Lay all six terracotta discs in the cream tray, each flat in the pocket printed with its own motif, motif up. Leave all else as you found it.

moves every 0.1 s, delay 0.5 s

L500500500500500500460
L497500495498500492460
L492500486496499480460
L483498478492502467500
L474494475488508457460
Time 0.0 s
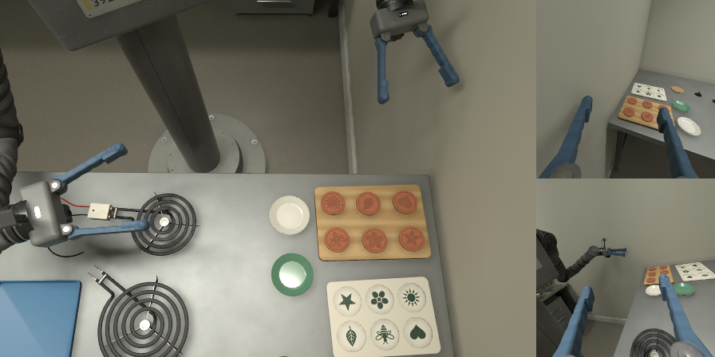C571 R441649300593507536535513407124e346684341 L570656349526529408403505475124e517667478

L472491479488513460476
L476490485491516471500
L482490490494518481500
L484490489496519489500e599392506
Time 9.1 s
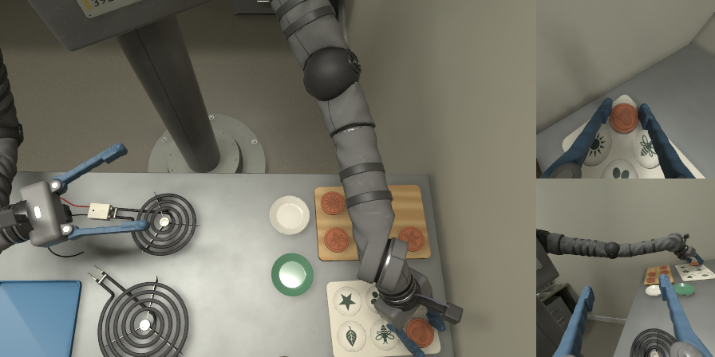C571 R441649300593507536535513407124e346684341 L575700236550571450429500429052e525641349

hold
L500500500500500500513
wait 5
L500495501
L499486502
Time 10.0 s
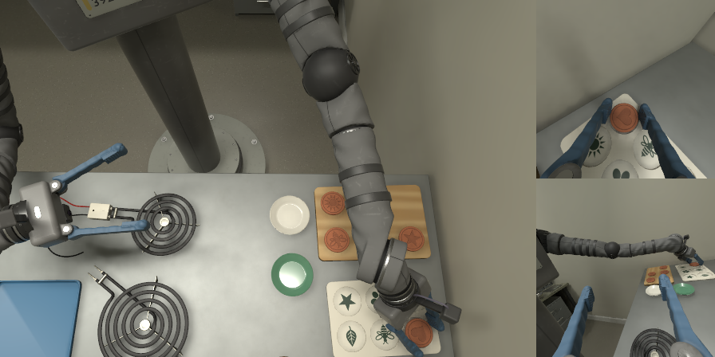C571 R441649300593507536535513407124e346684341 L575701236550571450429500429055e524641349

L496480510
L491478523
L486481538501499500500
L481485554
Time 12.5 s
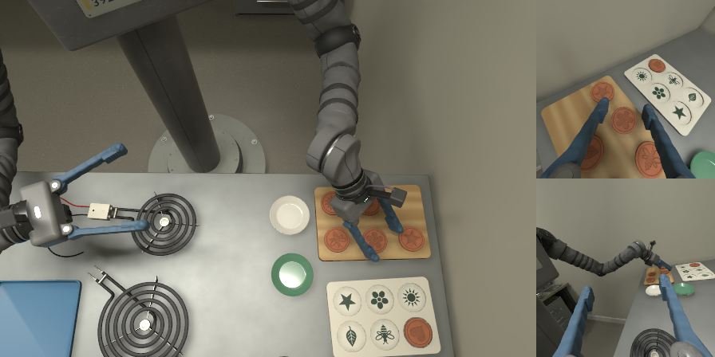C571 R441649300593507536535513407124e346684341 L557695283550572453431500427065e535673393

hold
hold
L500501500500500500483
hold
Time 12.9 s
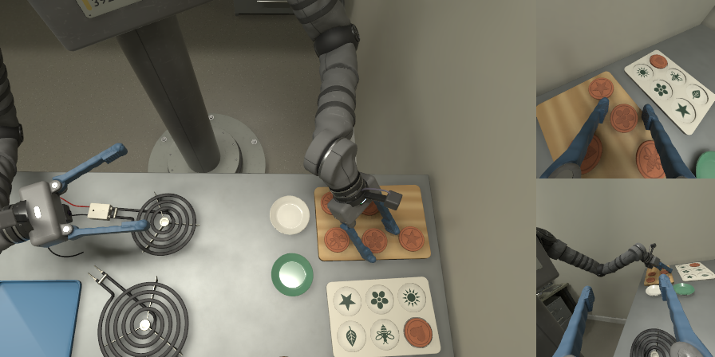C571 R441649300593507536535513407124e346684341 L557699283550572453431500427065e535673394

hold
hold
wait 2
L500496500
L500487498
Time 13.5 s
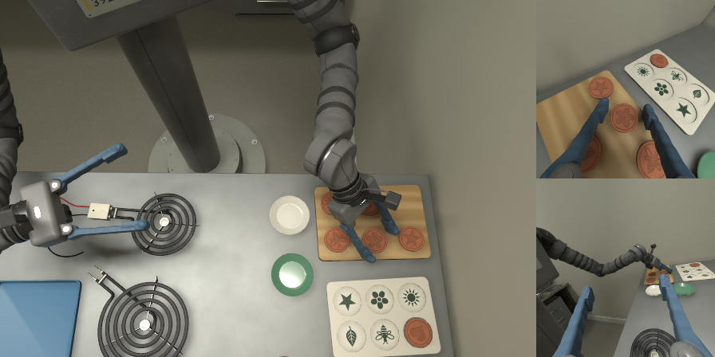C571 R441649300593507536535513407124e346684341 L557700283550572452431500427059e535673394

L500480484500501500500
L500478461500503500500
L501484441500504500500
L500492429500505500500
L500500435500505500500
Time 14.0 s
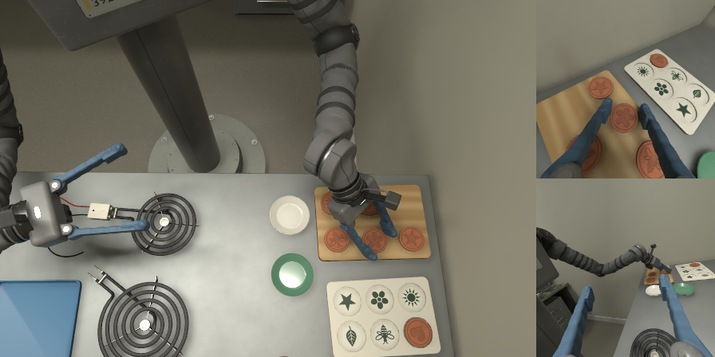C571 R441649300593507536535513407124e346684341 L557698283550572452431500427052e535673394

L500507450499505500500
L500511469
L500512485
L499509494
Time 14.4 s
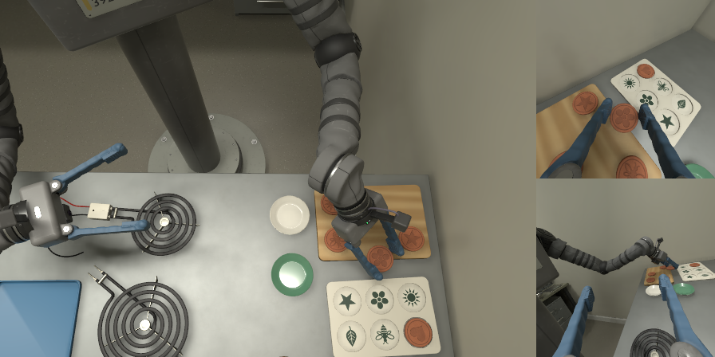C571 R441649300593507536535513407124e346684341 L557693266548573451429501430052e534666378

hold
L500502500
hold
hold
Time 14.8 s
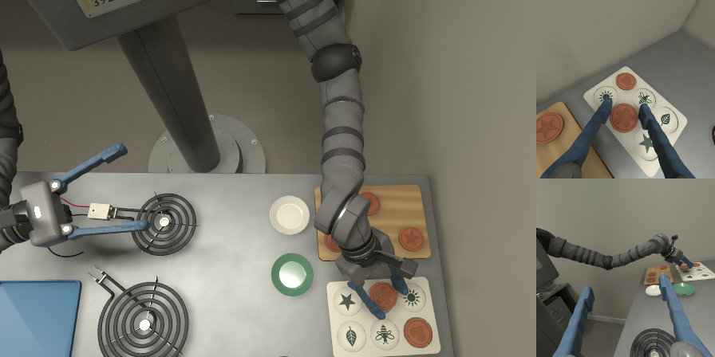C571 R441649300593507536535513407124e346684341 L557696253546573449426500433052e531660368

hold
hold
hold
L500504500
L501507500
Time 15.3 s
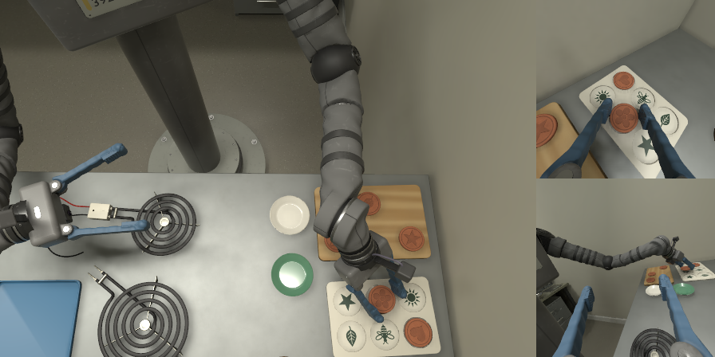C571 R441649300593507536535513407124e346684341 L557697252546572449426500433052e531660369

L501509500
L500508500
L500506500
L500504500
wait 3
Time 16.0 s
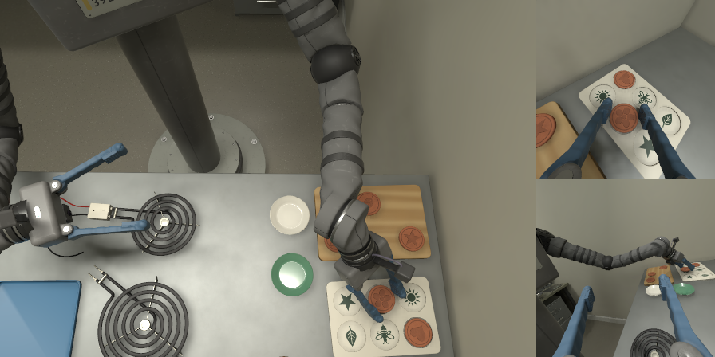C571 R441649300593507536535513407124e346684341 L557699252546572449426500433052e531661369

hold
hold
L500500500500500500513
hold
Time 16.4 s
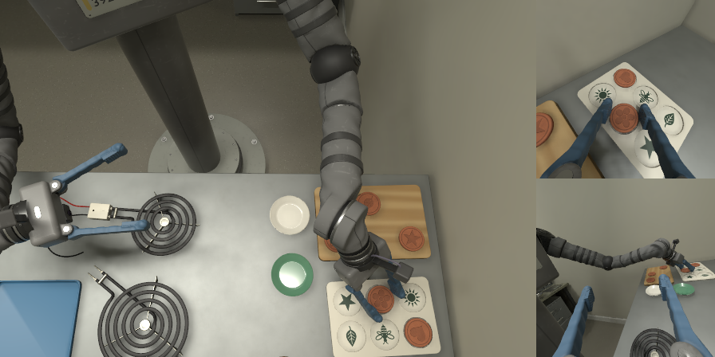C571 R441649300593507536535513407124e346684341 L558701252546572449426500433052e531661369

hold
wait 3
L500495501
L499487502
L499479513500499500500e502505508
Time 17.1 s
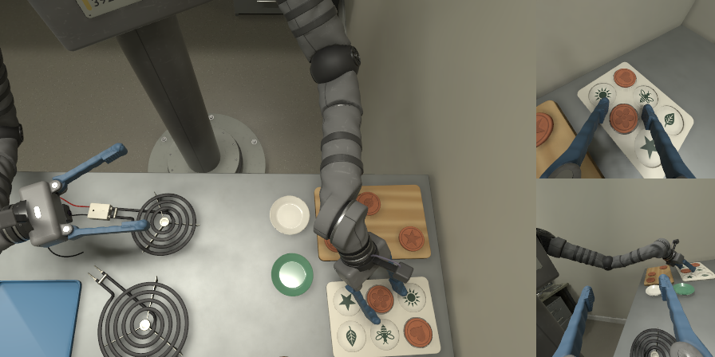C571 R441649300593507536535513407124e346684341 L558701252546572449426500433065e531661369

L499476530500498500500
L499479549500496500500
L499484565500495500500
L499491575501494500500
L499496580501493500500
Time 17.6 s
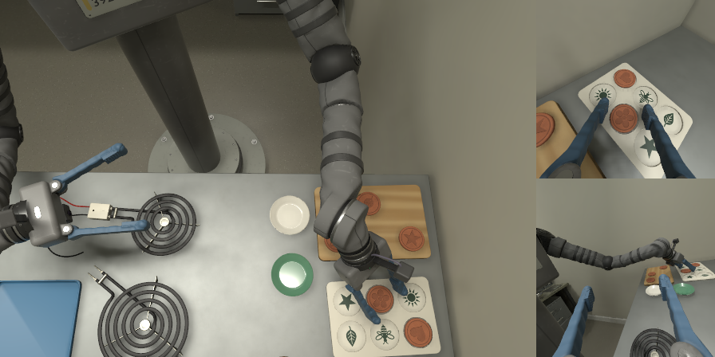C571 R441649300593507536535513407124e346684341 L557698253546572449426500433065e531661370

L499499577501493500500e500524556
L499502570501494500500e498520553
L499505557501495500500
L499508542501496500500
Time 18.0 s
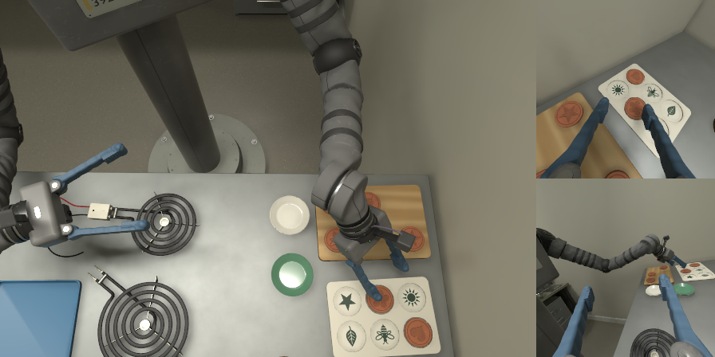C571 R441649300593507536535513407124e346684341 L557691270548572450429499430065e535669384

L500510526
L500510513
L501508505501499500500
hold
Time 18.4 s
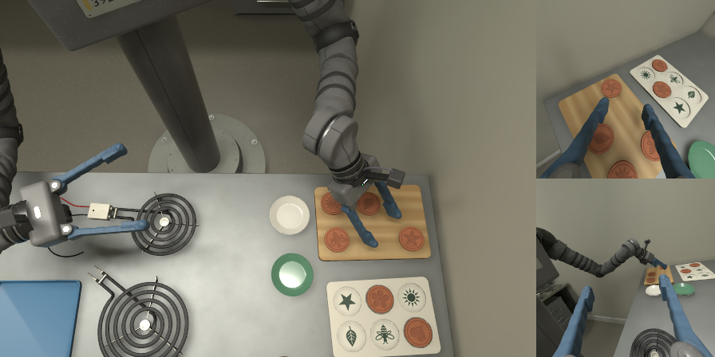C571 R441649300593507536535513407124e346684341 L556691295551572453433499425065e535676404

hold
hold
hold
hold
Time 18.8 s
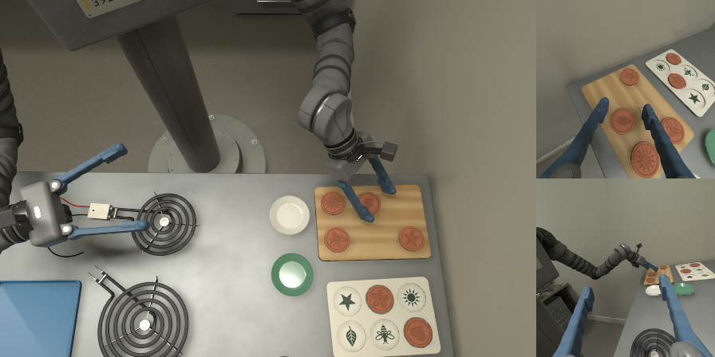C571 R441649300593507536535513407124e346684341 L556694304553572455436500424065e535677410

L498505499
L497510499
L497513499
L499512500
L500509501
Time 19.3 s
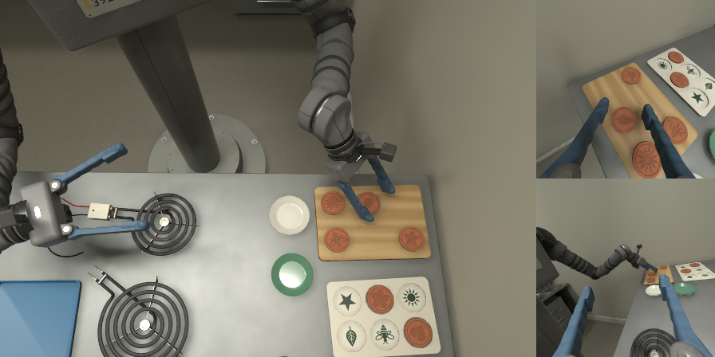C571 R441649300593507536535513407124e346684341 L556695304553573456436500423065e535677410

L500506500
L500503500
hold
hold
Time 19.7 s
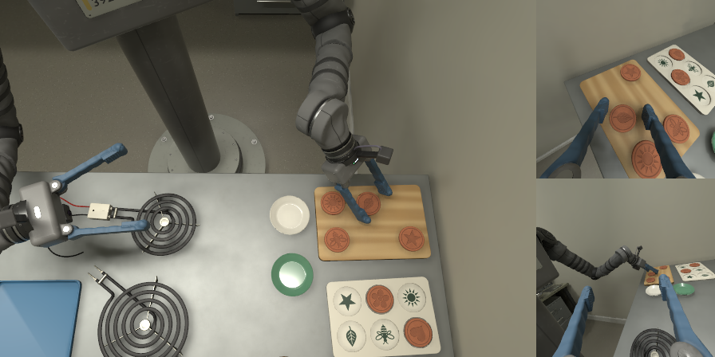C571 R441649300593507536535513407124e346684341 L555698304553573456436500423065e535678410

L500501500500500500490
L500501500500500500490
L500501500500500500490
L500501500500500500490
L500501500500500500493
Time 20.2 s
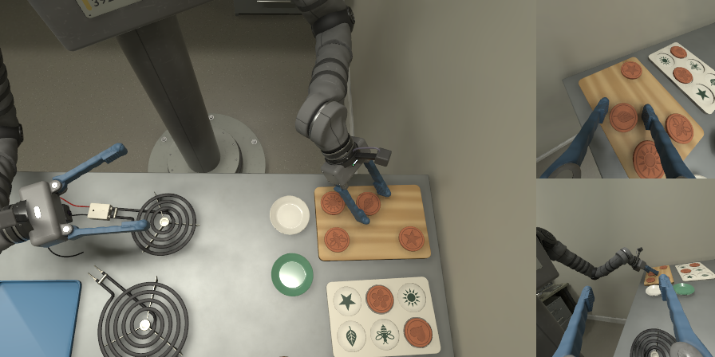C571 R441649300593507536535513407124e346684341 L555700304553573456436500423065e535678411

hold
hold
hold
L500496499
L500487498
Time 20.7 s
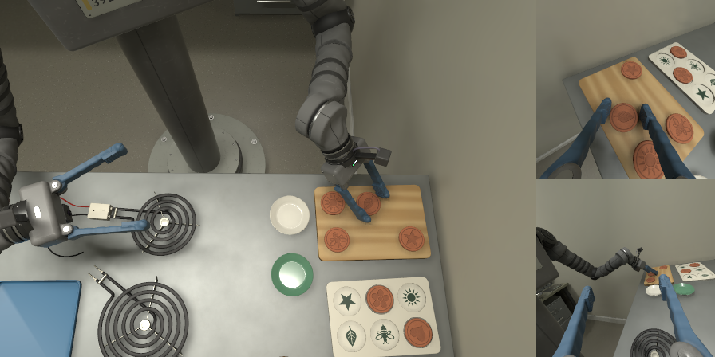C571 R441649300593507536535513407124e346684341 L555700304553573456436500423055e535678411

L498480486500501500500
L494478468500503500500
L489484447500505500500
L485491430500507500500
L483496420500509500500
L482498416500510500500
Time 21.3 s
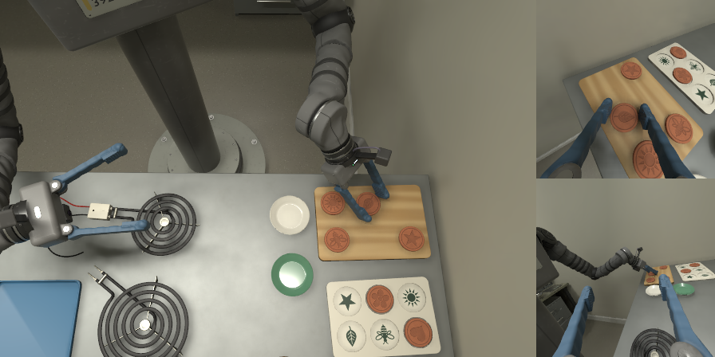C571 R441649300593507536535513407124e346684341 L555698304553573456436500423052e535678410

L482498415499510500500
L482499415499510500500
L483500418498509500500
L484501425498508500500
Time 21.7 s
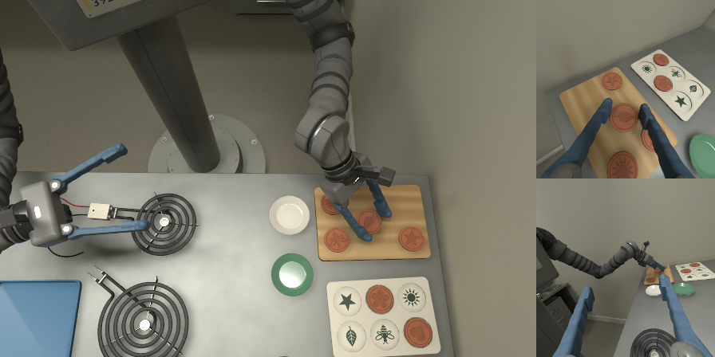C571 R441649300593507536535513407124e346684341 L552693285550573453431500427052e532673390

L487504439499507500500
L491508457499505500500
L495511474499504500500
L498512488
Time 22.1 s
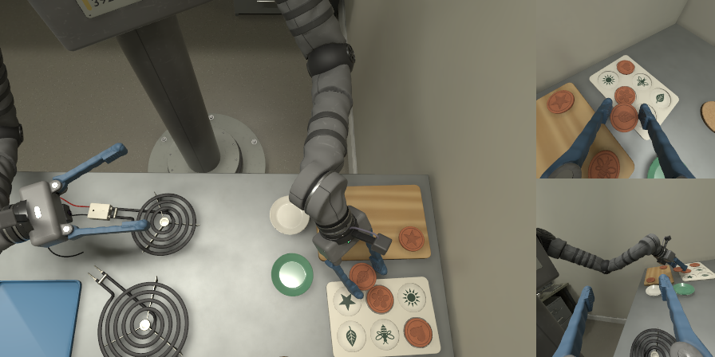C571 R441649300593507536535513407124e346684341 L546692259545573449425501434052e529665373

L500510495
hold
hold
hold
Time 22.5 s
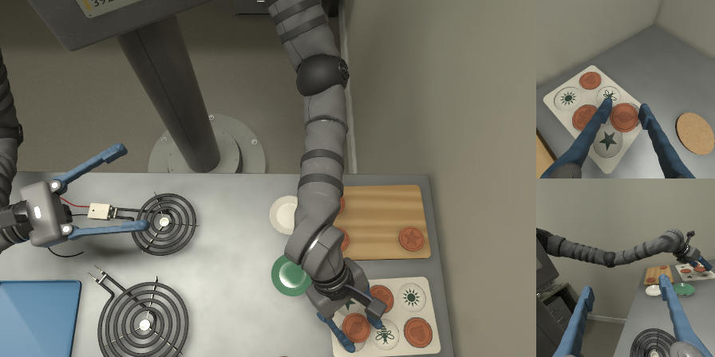C571 R441649300593507536535513407124e346684341 L541694236541573445420501441052e521652354

hold
hold
hold
hold
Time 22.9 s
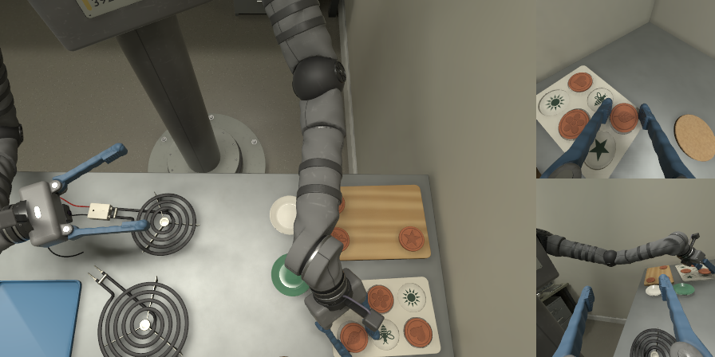C571 R441649300593507536535513407124e346684341 L541697234540573444419500442052e521652354

L500504501
L499507501
L499509501
L500508501
L500506500
L500504500
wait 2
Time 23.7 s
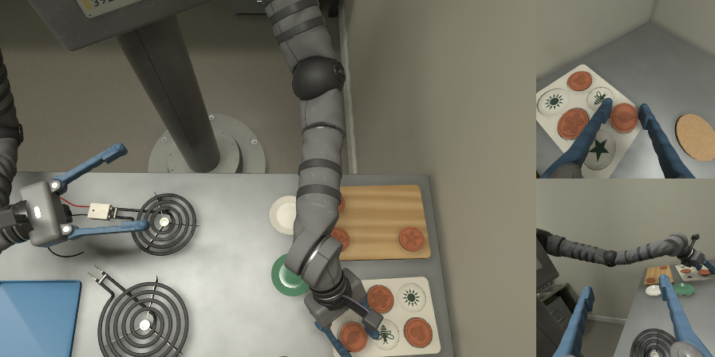C571 R441649300593507536535513407124e346684341 L541699234540573444419500442052e520652354

hold
L500500500
hold
hold
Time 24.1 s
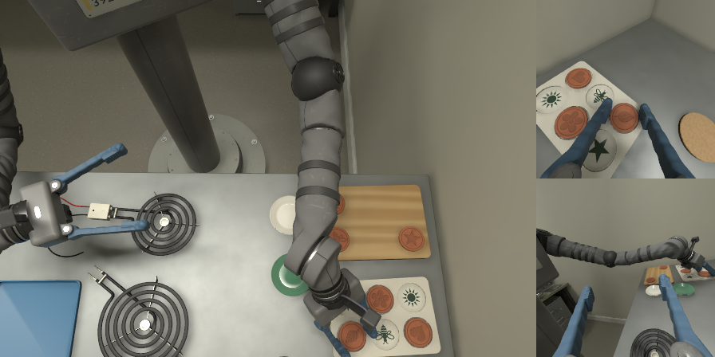C571 R441649300593507536535513407124e346684341 L541701234540573444419500442052e520652354

L500500500500500500513
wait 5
L500495501
L500486502
L499479513500499500500
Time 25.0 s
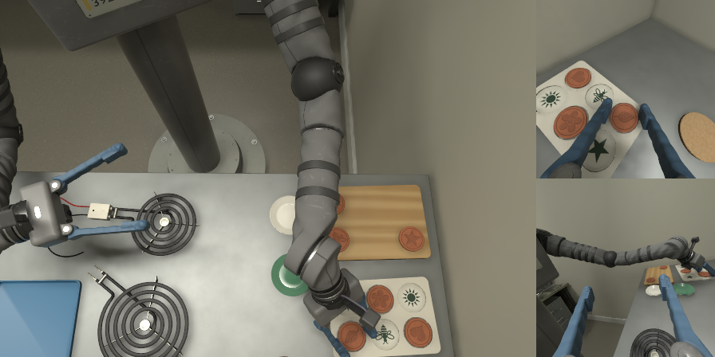C571 R441649300593507536535513407124e346684341 L541701234540573444419500442064e520652354

L498476532500498500500
L497480553500497500500e516534540
L496485570501497500500
L495491580501496500500
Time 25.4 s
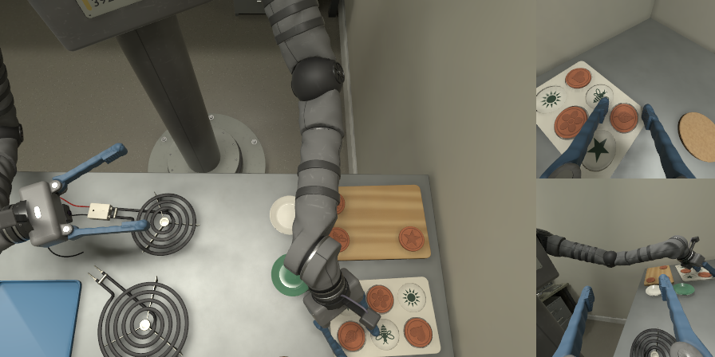C571 R441649300593507536535513407124e346684341 L541699234540573444419500442065e520652354

L495495584501495500500
L494499585501495500500
L494501586501495500500
L495502582501496500500e498528561
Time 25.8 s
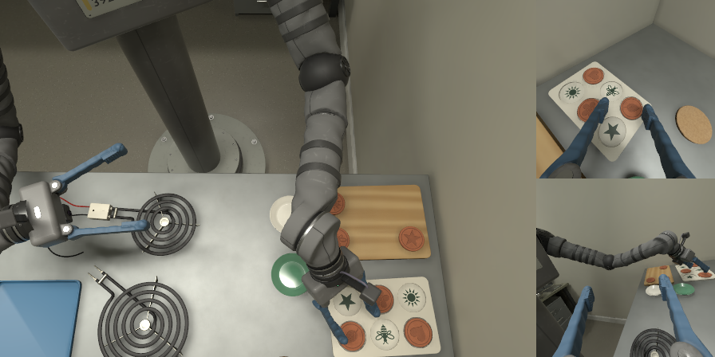C571 R441649300593507536535513407124e346684341 L539692249541573445420500440065e526662366

L495503576502496500500
L496505561502496501500
L497508544
L499510527
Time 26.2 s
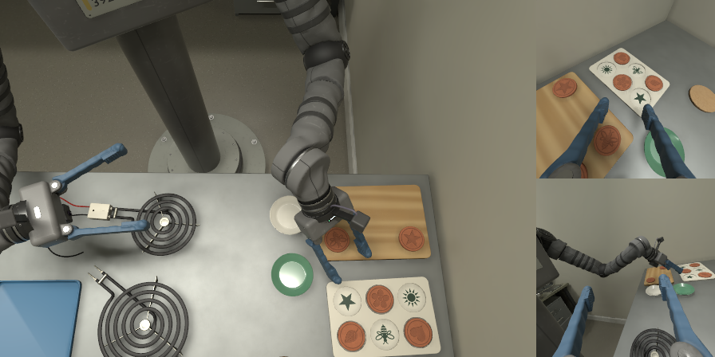C571 R441649300593507536535513407124e346684341 L537690278543573447423499436065e529674388

L499511513
L500509505
hold
hold
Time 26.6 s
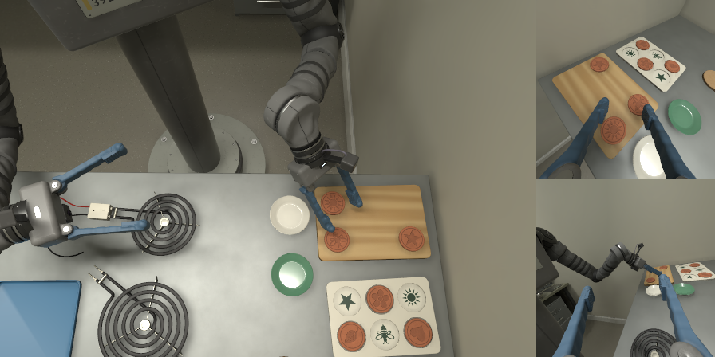C571 R441649300593507536535513407124e346684341 L536691299545573448425499434065e528680402

hold
hold
hold
L499505501
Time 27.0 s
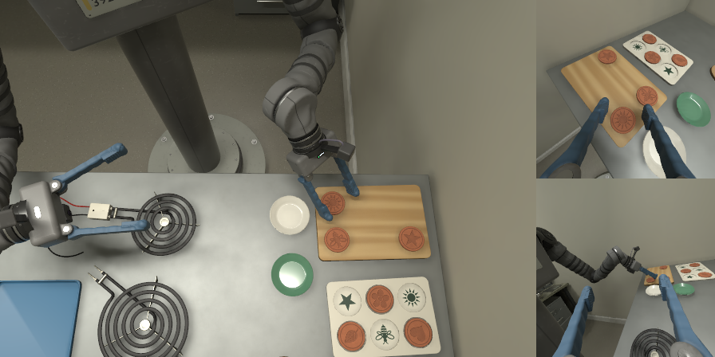C571 R441649300593507536535513407124e346684341 L536695304545574450426500433065e529681409

L498510501
L498513501
L499512500
L500508500
L500506500
hold
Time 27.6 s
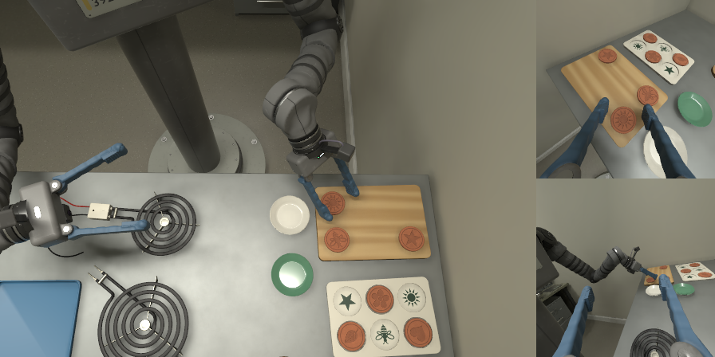C571 R441649300593507536535513407124e346684341 L535695304545574450426500433065e529681410

hold
hold
L500501500500500500490
L500501500500500500490
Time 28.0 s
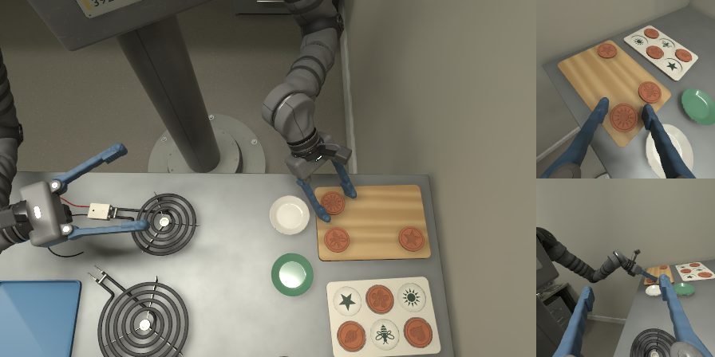C571 R441649300593507536535513407124e346684341 L535699304545574450426500433065e529681411

L500501500500500500490
hold
L500501500500500500492
hold
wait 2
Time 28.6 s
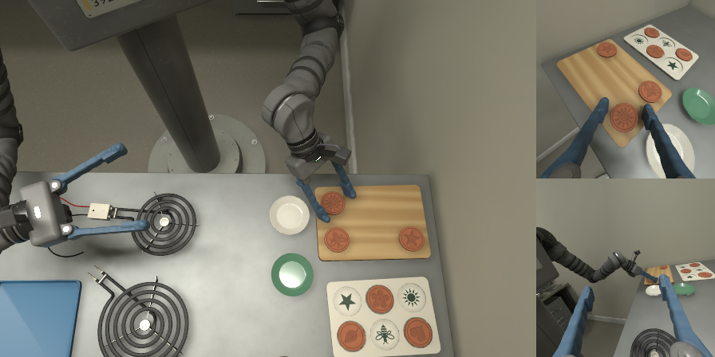C571 R441649300593507536535513407124e346684341 L535700304545574450426500433065e529681411

L501496499
L502487498
L508480490500499500500
L518478477
L529484462500498500500
L539490449500497500500
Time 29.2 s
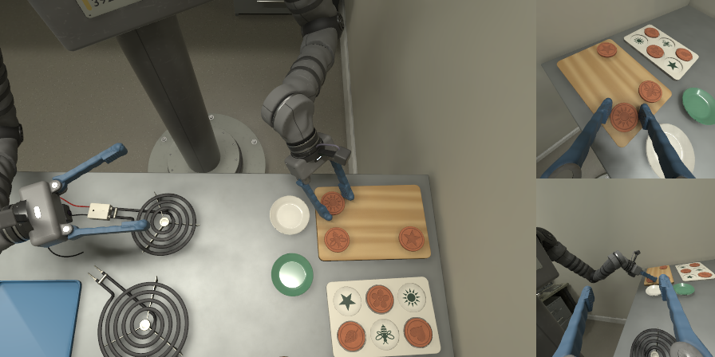C571 R441649300593507536535513407124e346684341 L535700304545574450426500433052e529681411

L545496442
L547498439499497500500
L548499439
L548499439499498500500
